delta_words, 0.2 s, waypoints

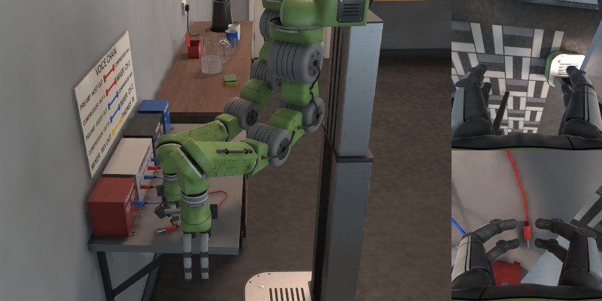R -181 924 1231, 0 100 0, 39 0 -92, 25, tips 19 -20 131, 18 20 131, -18 20 130, -18 -20 130. L -84 752 866, 0 100 0, 1 0 100, 126, tips 18 74 147, 18 -74 147, -18 -74 147, -18 74 147. Base. Camera 962, -1 48 88, 100 3 0

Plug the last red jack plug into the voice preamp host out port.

R down 7 tipaway 0 open 1t500499500i500500500m500501500r500500500 L right 0 tipaway 0 B500500500
